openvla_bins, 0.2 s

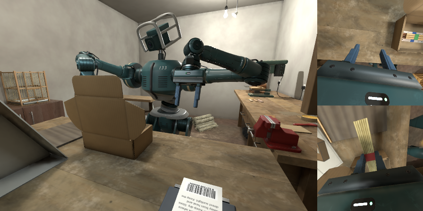R -305 31 667, 0 97 23, 44 -21 87, 27. L 102 -8 539, -14 99 -5, -87 -10 48, 59. Base. Camera 298, -1 -97 -23

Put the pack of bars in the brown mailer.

160 132 110 128 125 128 48 128 128 128 128 128 128 138 128 128 128
